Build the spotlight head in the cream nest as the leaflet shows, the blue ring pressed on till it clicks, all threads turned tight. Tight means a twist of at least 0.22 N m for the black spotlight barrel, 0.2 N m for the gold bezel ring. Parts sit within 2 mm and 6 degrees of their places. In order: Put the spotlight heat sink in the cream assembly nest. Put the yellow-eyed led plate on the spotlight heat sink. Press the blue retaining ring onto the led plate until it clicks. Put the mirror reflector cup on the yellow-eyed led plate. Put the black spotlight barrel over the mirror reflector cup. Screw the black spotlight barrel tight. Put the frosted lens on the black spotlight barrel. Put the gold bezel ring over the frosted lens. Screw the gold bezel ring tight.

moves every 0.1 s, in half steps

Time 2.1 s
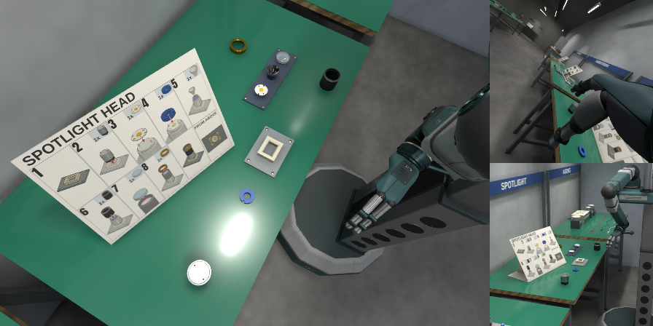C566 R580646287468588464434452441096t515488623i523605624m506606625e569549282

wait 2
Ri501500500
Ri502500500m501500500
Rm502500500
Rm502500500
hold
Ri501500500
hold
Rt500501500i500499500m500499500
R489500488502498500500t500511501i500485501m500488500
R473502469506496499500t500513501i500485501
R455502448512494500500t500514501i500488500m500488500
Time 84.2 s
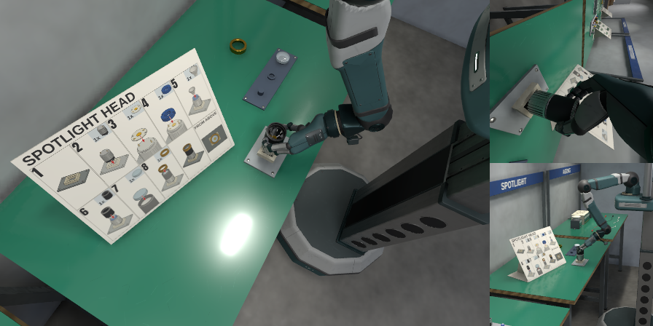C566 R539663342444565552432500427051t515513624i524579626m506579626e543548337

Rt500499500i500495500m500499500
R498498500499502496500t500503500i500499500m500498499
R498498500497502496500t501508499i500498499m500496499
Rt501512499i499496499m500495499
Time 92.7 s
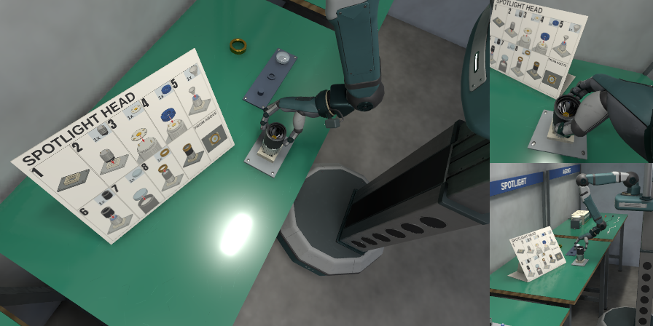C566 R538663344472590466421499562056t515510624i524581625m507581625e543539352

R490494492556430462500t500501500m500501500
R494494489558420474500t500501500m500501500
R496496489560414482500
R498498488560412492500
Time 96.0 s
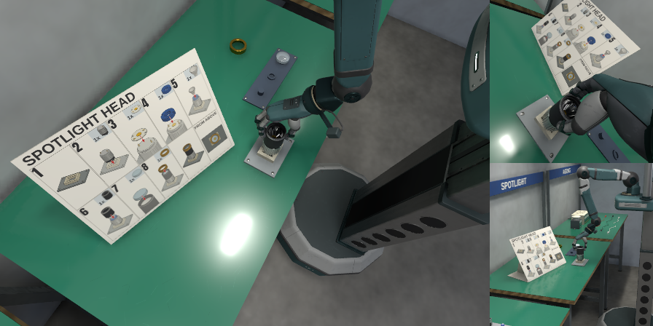C566 R538663343498600493402500519048t514515624i525577625m506578625e544526348

R506502511441580522500
R510504510443574532500
R512506508447564539500
R512508508450554545500
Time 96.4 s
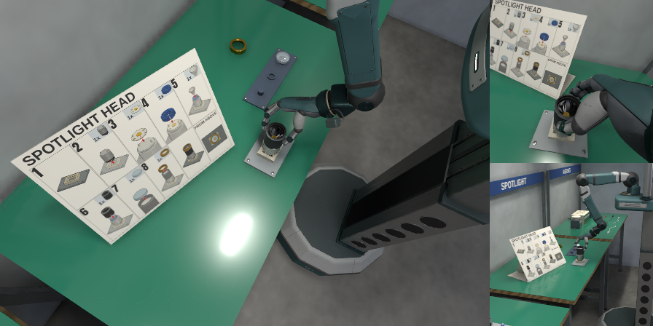C566 R538663344461583461429500570048t514515624i525577625m506578625e543538352

R509508506460540543500t503511499
R509506504469526537500
R504504501482514522500
hold
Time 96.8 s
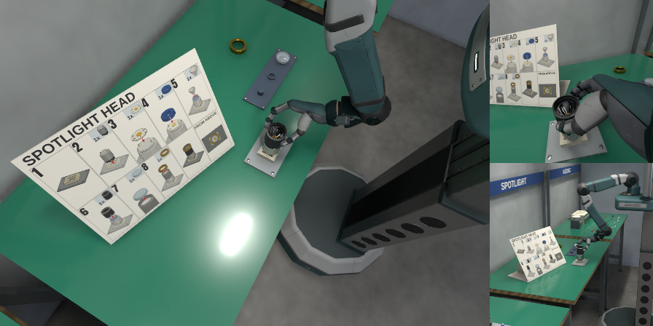C566 R539663344438564455442501581048t515514625i525577625m506578625e545555353

hold
Rt502509499i499496500m500496500
R498500500504498497500t501503500i500499500m500499500
R496498501513490485500t500499500i500501500m500501500
R494494499523480473500t500497500i500503500m500503500
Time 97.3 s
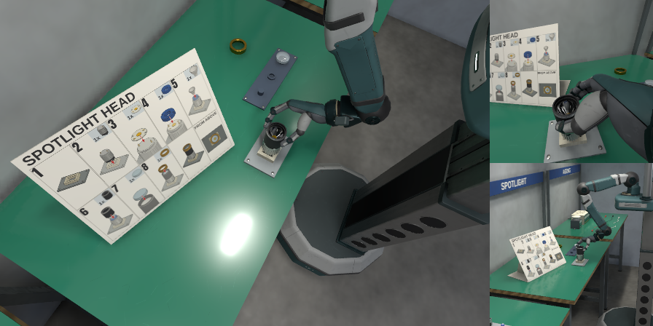C566 R538663344442569456440500580050t515513625i525578625m506579625e545552353

R491494496535468462500t499497500i500503500m500503500
R489494494544454456500
R489492494553440457500
R490492492558428464500i500501500
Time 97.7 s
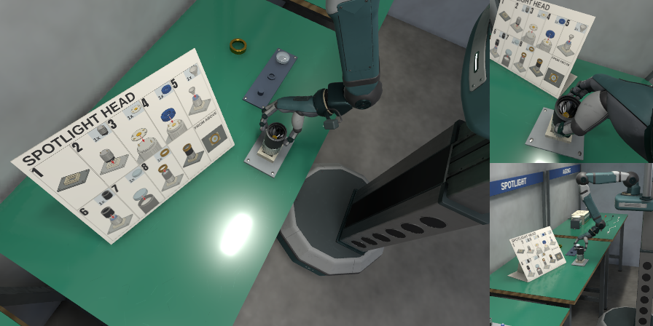C566 R538663344477592469418499557056t515510625i525581625m506581625e543534351

R492496489560420474500
R495498487560416482500i500501500
R497498486560414492500
R502500487562412502500
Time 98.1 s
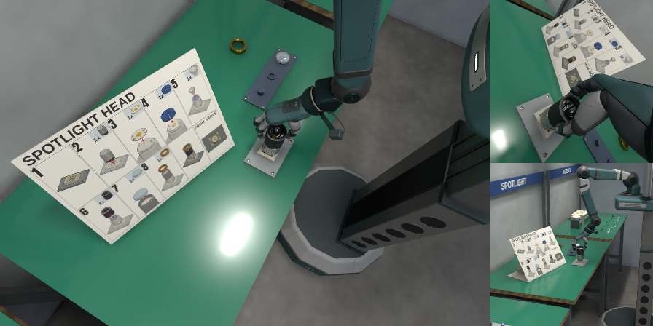C566 R538663343499600500400499508057t515510625i525582625m506581625e544525346

R506502489562414512500t500501500i499500500
R510504488561420520500
R510506490559430531500m500501500
R511508494556440538500
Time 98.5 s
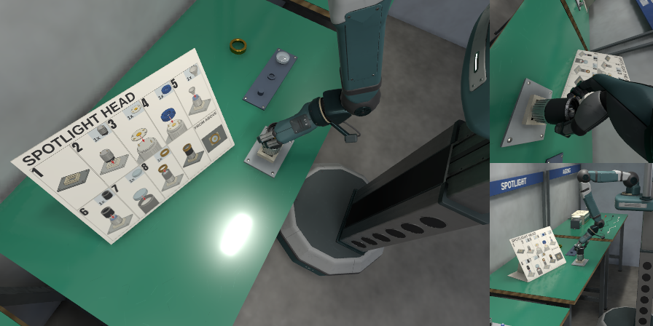C566 R538663343477590538413499450056t515510625i524582625m506582625e543533340

R511508496546456538500
R509506496535470532500
R506504499520484520500
hold
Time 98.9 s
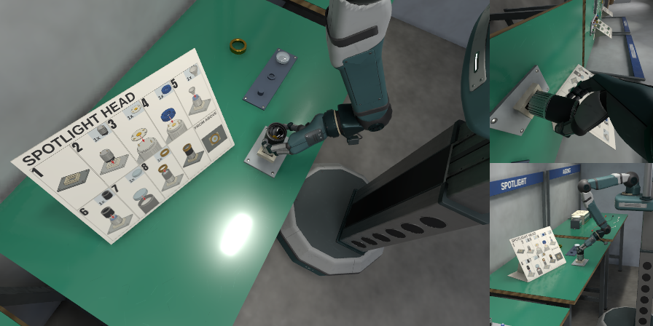C566 R539663342445566551432500427057t515511625i524582625m506582625e543548337

hold
hold
Rt501505500i500495500m500495501
R500500500498502498500
Rt500499500i500495500m500495500
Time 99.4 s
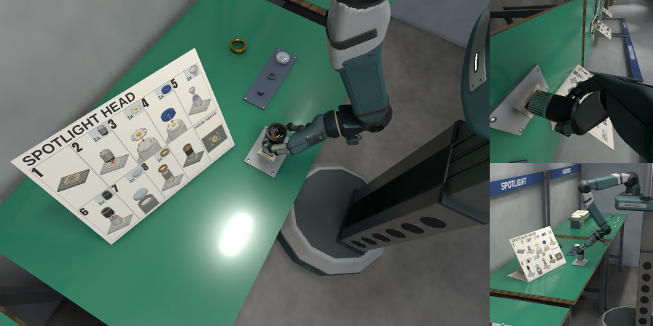C566 R539663342444565552432500427051t515513625i524579625m506579626e543548337

R498498500498502498500t500498500i500499500m500494500
R498498500497502496500t500503500i500499500m500499500
Rt501510499i500497499m500499499
R500500500t501514498i500495499m500497498
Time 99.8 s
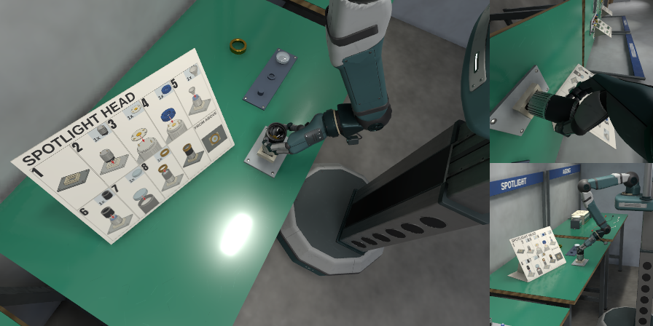C566 R538663342446567551431500427050t515512625i524577625m507577626e543547337

R500500500495502497500
R496496501485512487500i499494500m500494499
R495494503475522474500t501511499
R491494506461538467500
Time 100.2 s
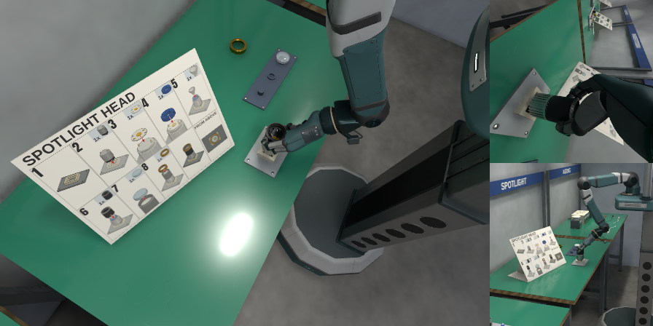C566 R538663342456576548426500433048t515514624i524577626m507577625e543541338

R489494506448552464500
R489492508440566467500
R492494510440576473500
R494496511438582484500
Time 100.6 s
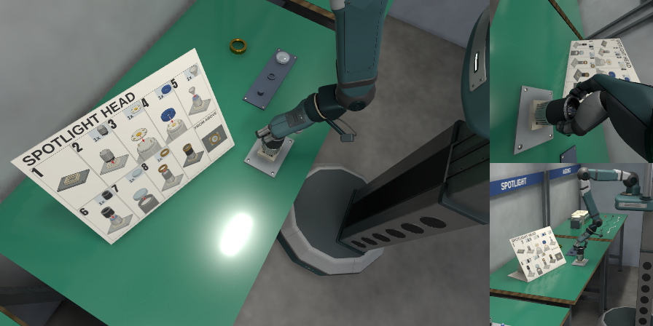C566 R538663343493597524404499473048t514514624i524576626m507577625e543526343

R496498513440586494500
R500498512440586504500
R504500511441586512500
R506502511441580522500
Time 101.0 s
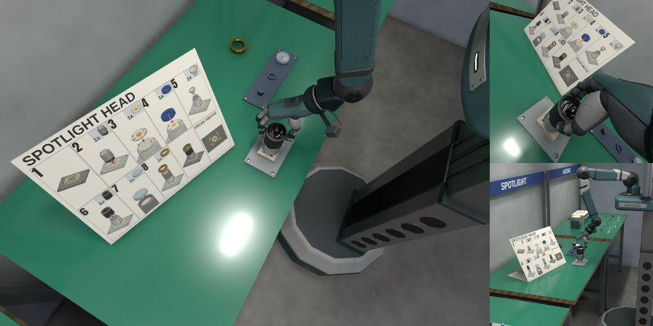C566 R538663343496599488404499527048t514514624i524576626m507577625e544527349

R510504510443574532500
R512506508447564539500
R512508508450554545500t503511499
R509508504460540543500
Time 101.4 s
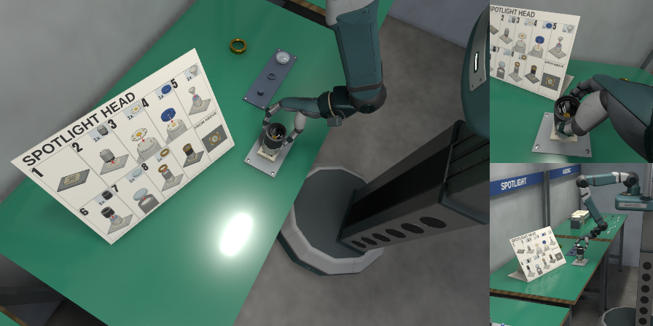C566 R538663344461583461429500570048t514514624i524576626m507577625e544544352

R509508502470526535500
R504504501482514522500
R502502502
hold
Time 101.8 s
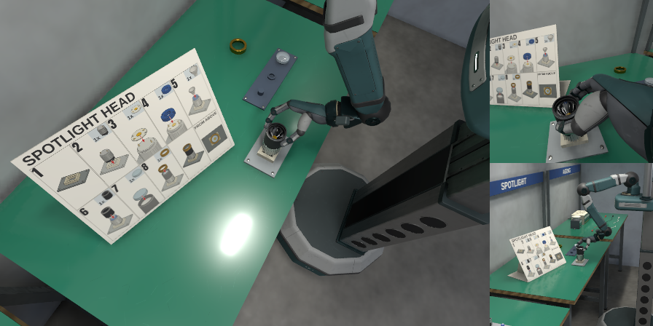C566 R538663344438564455442501581048t515514624i524576626m507577625e545555353

hold
Rt501509499i500496499m499496499
R500500500504498497500t500503500i500499500m500499500
R498498498513490485500t500499500i500501500m500501500
R494496499523480471500t500497500i500503500m500503500
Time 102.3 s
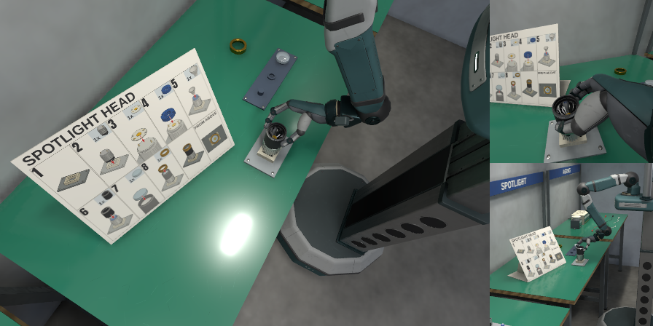C566 R538663344442569456439500580050t516512624i524577626m507578625e545553353

R491494496535468460500t499496500i500504500m500504500
R489492496546454456500
R489492494553440459500
R490494492556430464500t500501500i500502500m500501500
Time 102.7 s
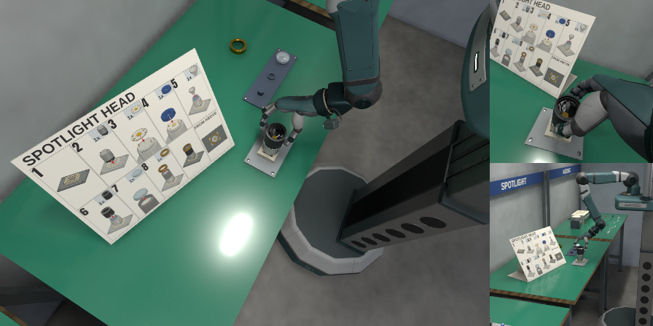C566 R538663344477592469418499557057t515509624i524581626m507581625e543534351

R492496489558420474500t500502500
R493496487560414482500
R497498486562412492500
R502500487562412502500t500501500
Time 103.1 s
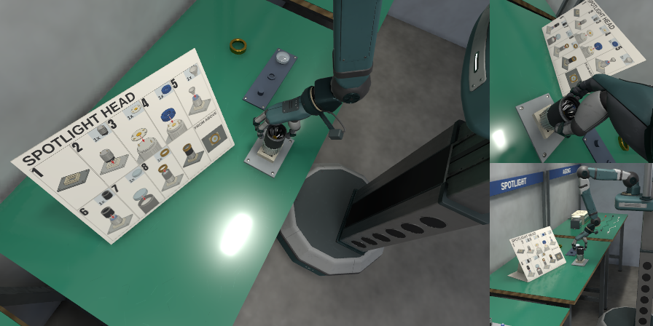C566 R537663343499600506400499500057t515510624i524582626m507582625e544525346

R505502487562416512500
R510504488562420522500
R511506492559430531500
R511508494556440538500
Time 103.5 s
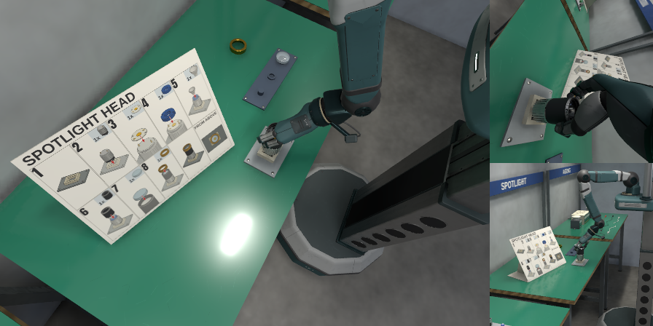C566 R538663343477589538414499450056t515511624i524582626m507582625e543533340

R511508496546456538500
R509506496535470532500
R504504499520484520500
R502502500
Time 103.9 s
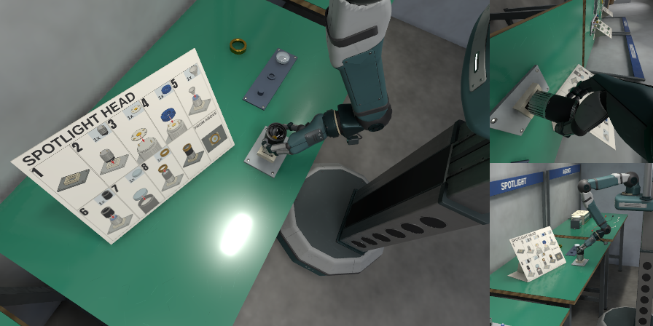C566 R539663342445566551432500427056t515511624i524582626m507582625e543548337

R500500500
hold
Rt500505500i500496499m500495500
R500500500498500498500
R500500500498502498500t501500500i500495500m500495500
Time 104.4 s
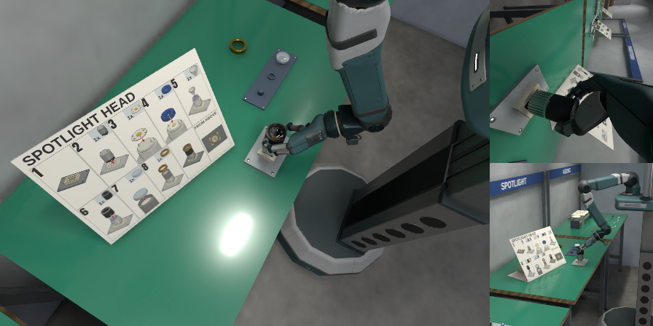C566 R538663342444565552432500426051t515513624i524579625m507579625e543548337

R500500500498502498500t500499500i500495500m500501500
Ri500495500m500501500
R500500500497502496500t500503500i499500500m500499500
Rt501507500i499499500m500496500
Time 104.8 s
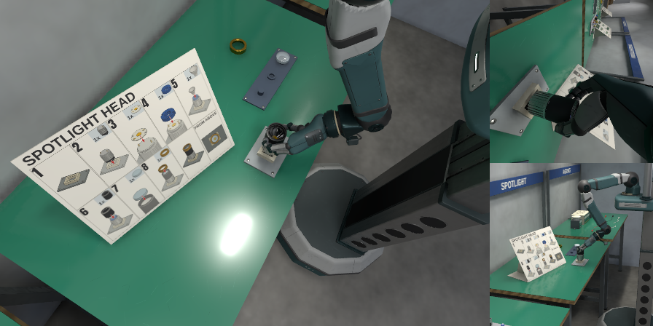C566 R538663342445566551432500427052t515511624i524577625m507579625e543547337

Rt501511499i499497500m500494499
R498498500497502496500t501511499i500495499
R496496501487512486500t501512499i500494499m500494499
R495494503475522476500
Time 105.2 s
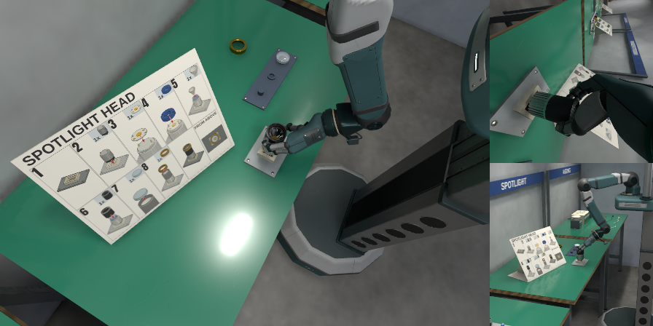C566 R538663342450571550429500429049t514513624i524577625m507577625e543544337

R491492506459538467500
R489492506448554464500t502512499
R489494508440566467500
R492494510440576473500
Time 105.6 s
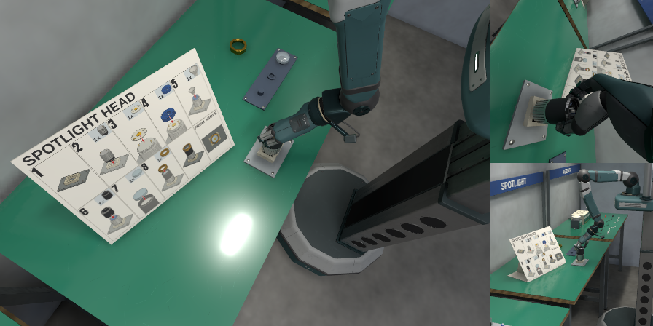C566 R538663343479591536412499453048t514513624i524576625m507576625e543529341

R494496511438582484500
R496498513440586494500
R500498512440586504500
R504500511441586512500
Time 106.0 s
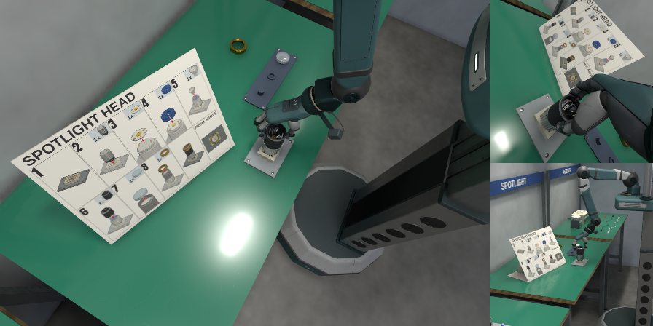C566 R538663343498600493402499519048t514513624i524576625m507576625e544526348

R506502511441580522500
R510504510443574530500
R512506508447564539500
R511508506450554545500
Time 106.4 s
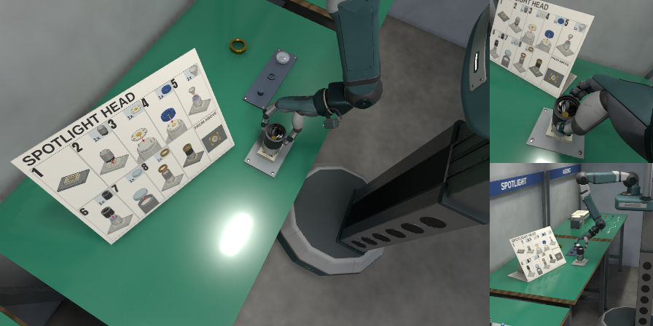C566 R538663344466586463426500567048t514513624i524576625m507576625e543538352

R511508504458540543500t504511499m499495499
R509506502469528537500
R504504501482514522500
hold
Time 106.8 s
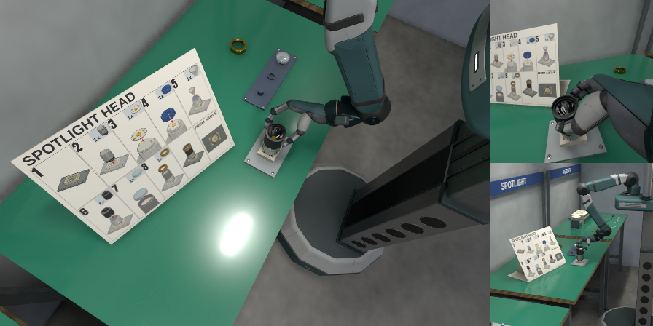C566 R539663344439565455442501581048t514513625i524577625m506576625e545555353

hold
Rt503509499i499496499m500496499
R498498500504498497500t501503500i500499500m500499500
R496498499513490485500t500499500i500501500m500501500
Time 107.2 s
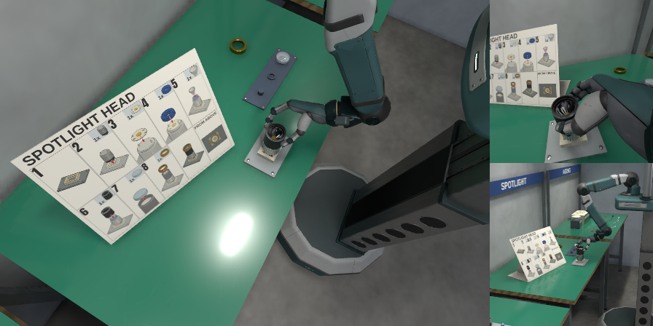C566 R538663344440567456441500581050t514512625i524577625m506577625e545555353

R494496499523480473500t500497500i500503500m500503500
R491494496535468462500t500497500i500504500m500504500
R489492494544454456500i500503500
R488492492553440457500t501500500i500502500m500503500
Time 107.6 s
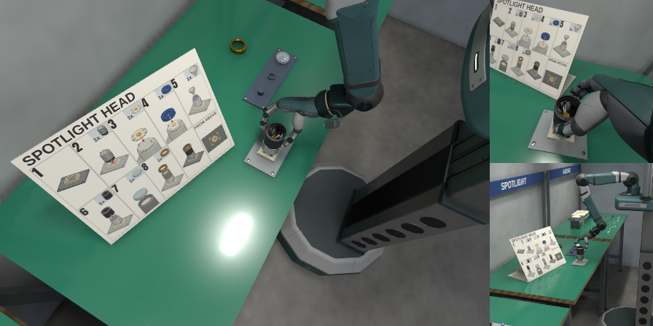C566 R538663344472590466421499562056t515510625i524581625m506581625e543539352

R492494491556430464500t500501500
R494496489560420474500i500501500
R496496489560414482500t500501500
R498498488562412492500
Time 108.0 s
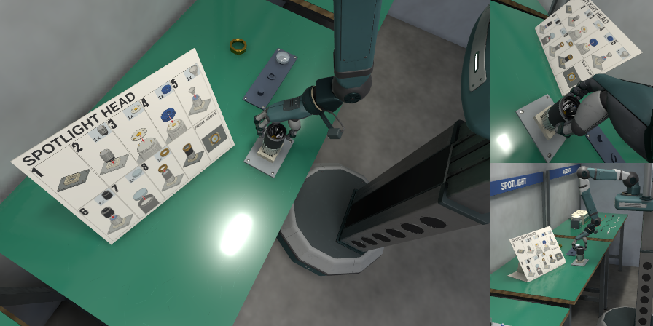C566 R538663343498600495401499516057t515510625i524582625m506582625e544526347

R502500487562414502500
R505502487562416512500
R508504488561420520500
R510506490561430531500
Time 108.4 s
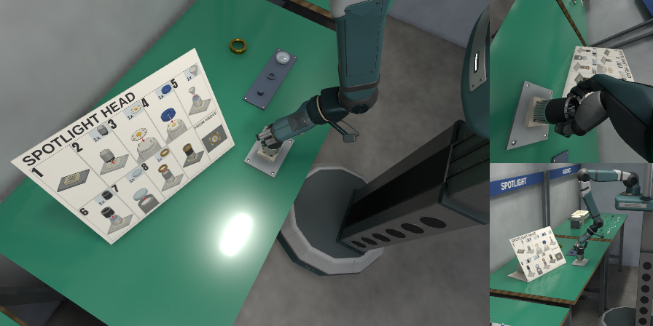C566 R538663343483592535410499456056t515511625i524582625m506582625e543529341

R511508492556440538500
R511508496546456538500
R509506496535470534500
R506504499520484520500
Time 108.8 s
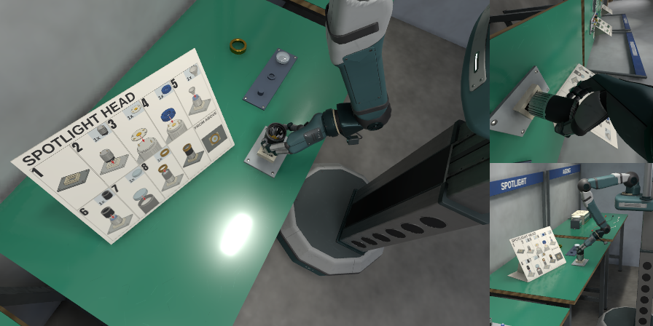C566 R539663342445566551432500427056t515511625i524582625m506582625e543546337

hold
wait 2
R500500500
Rt500505500i500495500m500495500
hold
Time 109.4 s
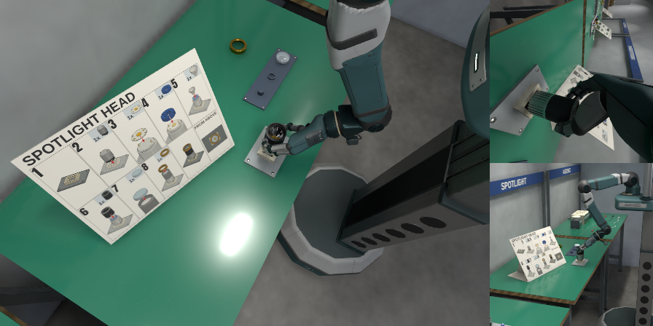C566 R538663342444565552432500426052t515512625i524579625m506580625e543548337

R500500500498502498500t501500500i500495500
Rt501500500i499500500m500501500
R500500500498502498500t500505500i500499500m500499500
R500500500497502496500t500510499i500497500m500497500
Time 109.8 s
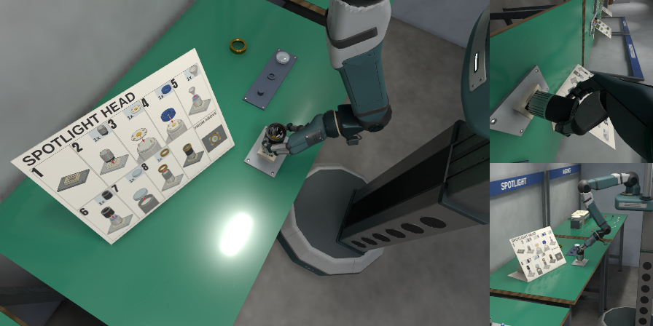C566 R539664342445566551432500427051t515513625i524578625m506579625e543548337

Rt501512499i500495500m500495500
R498498500m500495499
R498498500497502496500t501511499i499493499m500494499
R496498503487512486500
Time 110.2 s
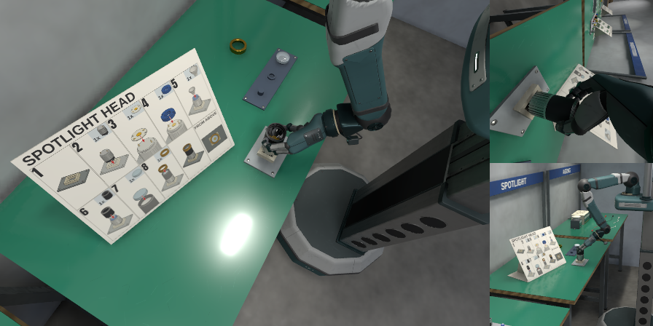C566 R538663342448569551430500428049t515514625i524577625m506578625e543546337

R495496503473522477500
R491492506459538467500
R489492506448554464500
R489492508442566467500
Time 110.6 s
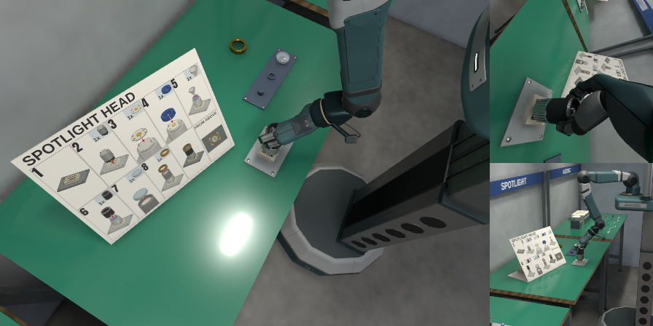C566 R538663343480591536412499453048t514514624i524577625m506577625e543532340

R492494510440576473500
R494496511438582484500
R496496513440586494500
R498498513440586504500
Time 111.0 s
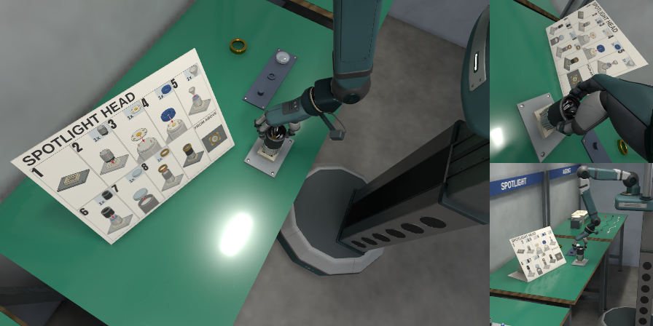C566 R537663343499600498401500511048t513514624i524577625m506576625e544525346

R502500512442586514500t503512498
R508502511441582522500
R510504510443574530500
R512506508447564539500
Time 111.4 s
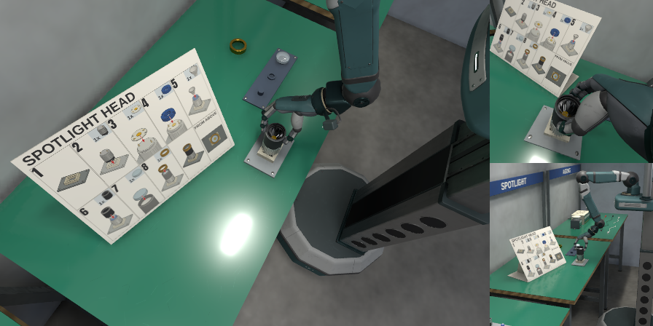C566 R538663344471589465422500563048t513514624i524577625m506577625e543534351

R511508506450554545500
R511508504460540543500t504511499
R509506502471526536500
R504504501484514522500
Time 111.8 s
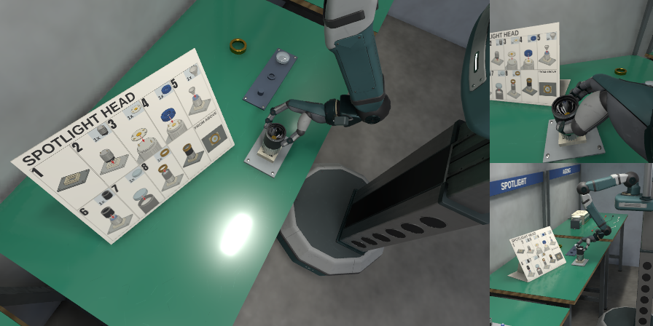C566 R539663344439566455441500581048t514514624i524577625m506577625e545553353

R500502502494506509500
hold
hold
R500498500500500498500t502509499i500496499m500497499
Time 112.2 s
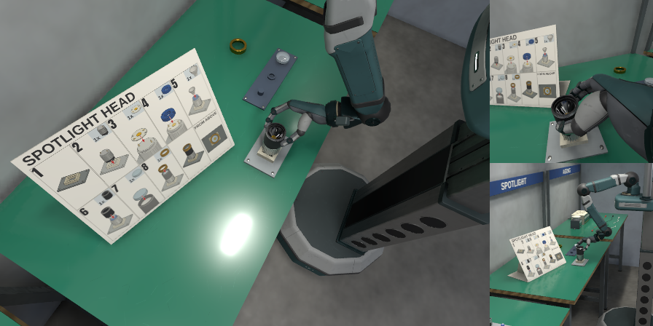C566 R539663344438564455442500581048t515514624i524577625m506577625e545556353

R500498500503498495500t501503500i500499500m500499500
R496498499511490485500t500499500i500501500m500501500
R493496497523480473500t500497500i500503500m500503500
R491494496537466462500t500497500i500503500m500504500
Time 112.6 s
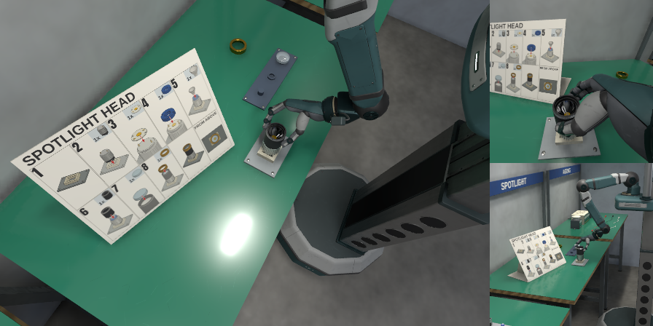C566 R538663344452577458434499575053t515511624i524579625m506579625e544549353

R489492496546454456500i500503500
R489492494553440459500
R490494492556430464500m500501500
R492496489558422472500i500501500
